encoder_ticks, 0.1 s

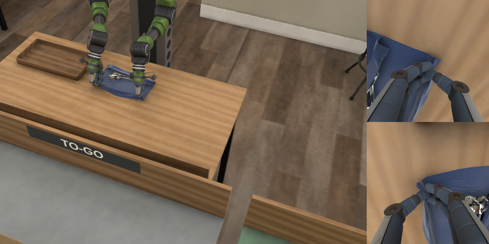R joints -30 22 72 -21 -60 -146, 601 36 29, -2 0 -100, -100 0 2, 0, tips 0 -8 146, 12 2 147, -12 3 147. L joints 4 10 89 -9 -61 -165, 592 271 29, -2 -1 -100, 96 29 -3, 0, tips 0 3 145, 12 -1 147, -12 -1 147. Torso joints 661. Base. Camera 1842 950 1347, -64 -23 -73, -37 93 4
1712,2298,2867,1812,1360,390,0,0,-8,146,12,2,147,-12,3,147,2093,2163,3057,1943,1353,169,0,0,3,145,12,-1,147,-12,-1,147,661,0,0,2048

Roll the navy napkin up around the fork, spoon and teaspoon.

1706,2286,2912,1812,1330,383,0,0,10,136,12,-13,140,-12,-12,140,2094,2150,3101,1947,1327,163,0,0,-12,137,12,11,141,-12,13,140,661,0,0,2048
